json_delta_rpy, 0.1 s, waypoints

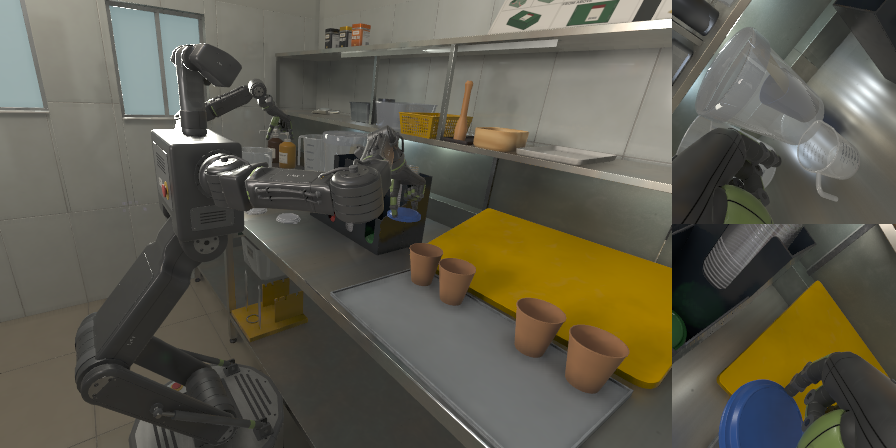R 506 -319 199, 2 -17 -98, 99 13 0, 51, tips 15 2 124, 15 93 125, 6 44 66, -10 41 59, -22 40 53. L 488 451 296, 2 17 -99, -100 9 -1, 69, tips 15 12 123, 15 -101 125, 6 -43 74, -9 -41 66, -21 -39 59. Base. Camera -211 -995 512, 54 76 -36, 83 -56 6

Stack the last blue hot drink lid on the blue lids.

{"right": {"position": {"x": 13.6, "y": 78.7, "z": 3.2}, "rotation": {"roll": 0.1, "pitch": 0.0, "yaw": 7.4}, "grip": 0.39, "thumb": {"thumb_x": 0.1, "thumb_y": 6.5, "thumb_z": 0.3}, "index": {"index_x": 0.5, "index_y": -6.6, "index_z": 1.3}, "middle": {"middle_x": 0.0, "middle_y": -0.5, "middle_z": 0.4}, "ring": {"ring_x": -0.1, "ring_y": -0.6, "ring_z": 0.5}, "little": {"little_x": 0.2, "little_y": 0.0, "little_z": -0.1}}, "left": {"position": {"x": -0.4, "y": 0.2, "z": 0.4}, "rotation": {"roll": -0.3, "pitch": 0.0, "yaw": 0.0}, "grip": 0.73, "thumb": {"thumb_x": -0.1, "thumb_y": 0.1, "thumb_z": 0.5}, "index": {"index_x": -0.1, "index_y": -4.2, "index_z": -1.7}, "middle": {"middle_x": 0.0, "middle_y": -0.3, "middle_z": -0.2}, "ring": {"ring_x": -0.1, "ring_y": 0.7, "ring_z": -0.6}, "little": {"little_x": 0.6, "little_y": -0.1, "little_z": -0.5}}, "base": {"forward": -0.1, "left": -0.8, "turn_left": 0.0}}
